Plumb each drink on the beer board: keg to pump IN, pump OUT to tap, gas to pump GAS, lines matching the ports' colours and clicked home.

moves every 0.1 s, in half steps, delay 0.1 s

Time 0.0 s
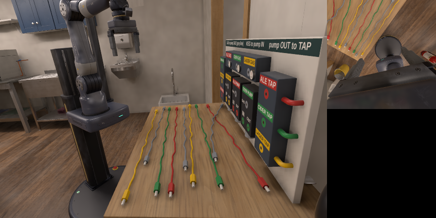C519 R461509457499600500434499425110e393452507

hold
B501498504
B505492513
R499500499 B511484525
B517476538
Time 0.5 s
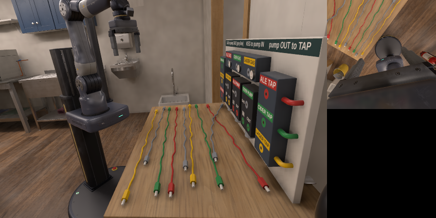C519 R463509456499600499437499422110e393452503

B522470550
B526465559
B529461566
B531458570
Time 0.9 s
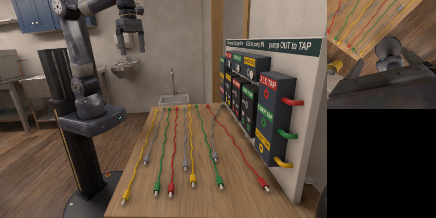C519 R473509452499600499454499411110e394452487

B532456574
B533456574
B532457573
B530460569
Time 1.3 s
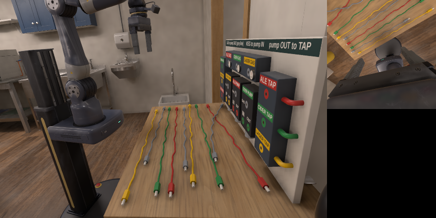C519 R483509451500600499472499404110e400452467

B528463563
B524468554
B519473545
B513480533
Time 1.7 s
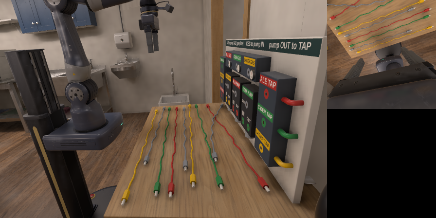C519 R492509451500600499489499401110e408452453

B508487521
B504495508
hold
hold
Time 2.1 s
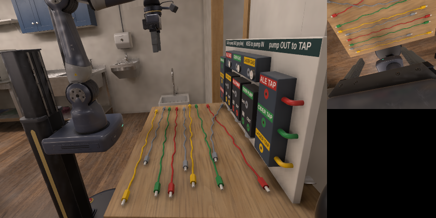C519 R494509452500600499493499400110e410452450

hold
hold
hold
R500506498e500506500
R500518498e500520500
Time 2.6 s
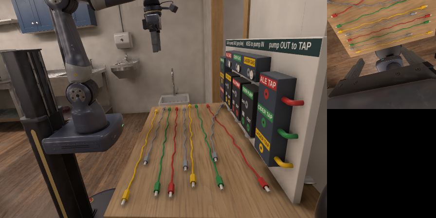C519 R494510452500600499493499400110e409452450

R500532500e500534500
R500542500e500540500
R498552498e500542500
R498548498e500540500
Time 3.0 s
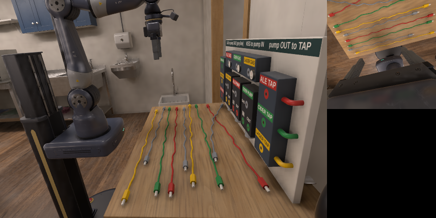C519 R494519452500600499493499400110e409461450

R500540500e500540500
R500540500e500542500
R500538498e500542500
R500540498e500542500
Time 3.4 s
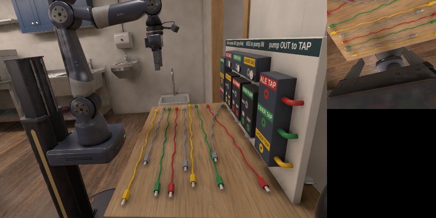C519 R494529452500600499493499400110e409470450

R500542498e500542500
R498542500e500542500
R498540500e500542500
R500540500e500542500
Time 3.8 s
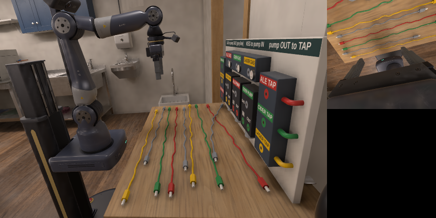C519 R494538452500600499493499400110e409479450

R500538498e500540500
R500536498e500540500
R500526498e500540500
R500514500e500524500
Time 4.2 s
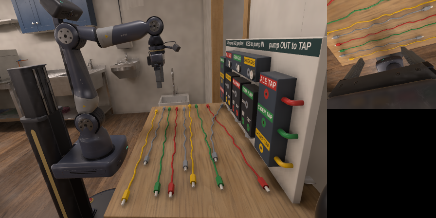C519 R494546452500600499493499400110e409488450

hold
hold
hold
hold
E500498
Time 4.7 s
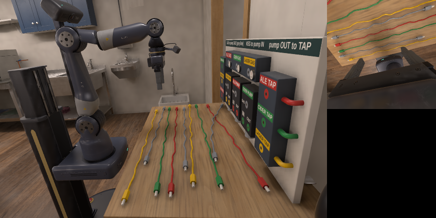C519 R494546452500600499493499400110e410489450

E498487
E495473
E494468
E496476
hold
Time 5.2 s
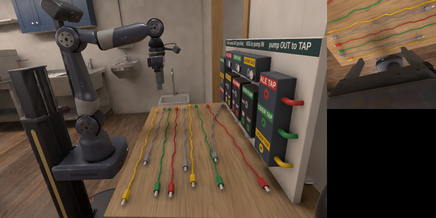C519 R494546452500600499493499400110e410489450

hold
hold
hold
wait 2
R514506514499500496460
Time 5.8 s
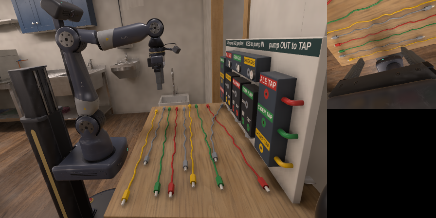C519 R494546452500600499493499400110e410489450

R532512531500498490460
R551522548499496482460
R565528562498496478460
R575532571500496474460
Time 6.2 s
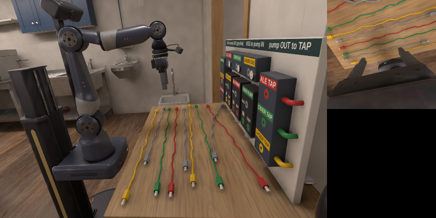C519 R505551462511599498495499400082e414489451

R577532572502494473467
R577530572502494473500
R577530572500496474500
R577530574499496472500
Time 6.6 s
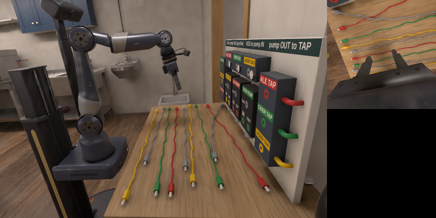C519 R520557476528596499499499400051e423490455

R577530574501494471500
R577530572502494473500
R577530572502494473500
R577530572502494473500
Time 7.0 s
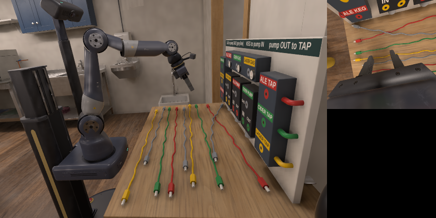C519 R537564493546589500503499400049e434494462

R577530572504496473500
R577532572503496471500
R576534568501494471500
R572544557504494473500
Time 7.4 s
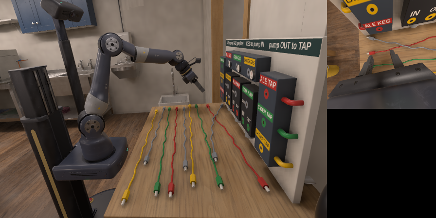C519 R554571509563578503506499400049e446500471

R566554542504496473500
R546550523502496477500
R530542509501496484500
R514522498
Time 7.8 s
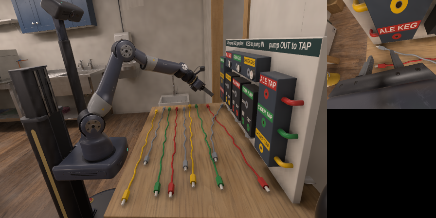C519 R566584518576565507510500401049e455507477

hold
hold
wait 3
R497496496
hold
